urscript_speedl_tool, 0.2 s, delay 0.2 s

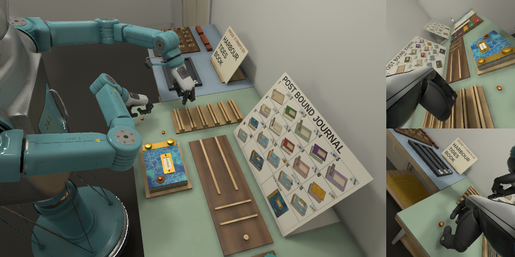R -205 752 742, 0 100 0, 91 0 41, 11, tips 17 28 106, 18 65 108, 6 43 74. L -29 668 736, 0 100 0, -68 0 74, 0, tips 21 -44 80, 18 -48 125, 6 -44 75. Base. Camera 781, 0 74 67, 100 -1 0

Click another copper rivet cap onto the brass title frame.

speedl(in_tool([0.007, 0.005, 0.029, 0.00, 0.00, 0.00]), a=5) # right
rq_move(226) # right
set_thumb([0.000, 0.000, 0.000]) # right
set_index([0.000, 0.000, 0.000]) # right
set_middle([0.000, 0.000, 0.000]) # right
speedl(in_tool([0.000, 0.000, 0.000, 0.00, 0.00, 0.00]), a=5) # left
rq_move(255) # left
set_thumb([0.000, 0.000, 0.000]) # left
set_index([0.000, 0.000, 0.000]) # left
set_middle([0.000, 0.000, 0.000]) # left
set_base([0.000, 0.000, 0.00])
